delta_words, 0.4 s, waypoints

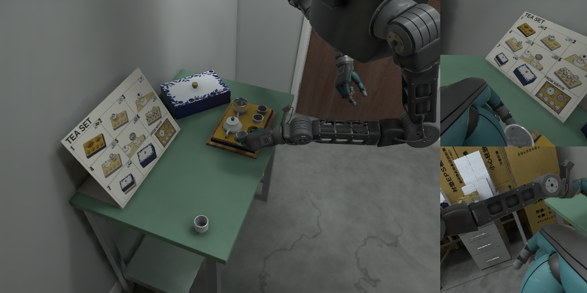R 515 798 1024, 55 61 -58, -73 0 -69, 39, tips 15 10 124, 15 84 126, 6 44 74, -10 40 66. L 79 870 896, -48 56 67, 81 -1 58, 23, tips 15 -21 124, 15 -73 125, 6 -45 63, -10 -43 56. Base. Camera 970, 0 72 70, 100 0 0

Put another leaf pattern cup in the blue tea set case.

R right 0t500500500i500500500m500500500r500500500 L right 40 down 2 away 76 cw 9 close 15t501482496i502518496m500500500r500500500 B500500500
